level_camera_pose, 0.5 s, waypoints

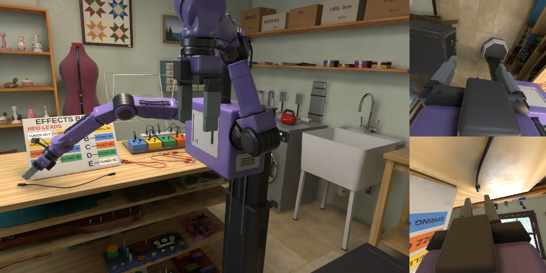R -766 502 1114, -73 67 -16, 21 0 -98, 30. L -12 110 535, 0 100 0, -51 0 86, 94. Base. Camera 1413, 1 26 97, 100 -3 0
R308625528427567484521500402030 L497527384500600500449500586094 B500500500

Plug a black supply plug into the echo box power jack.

R304634526427567487517500401030
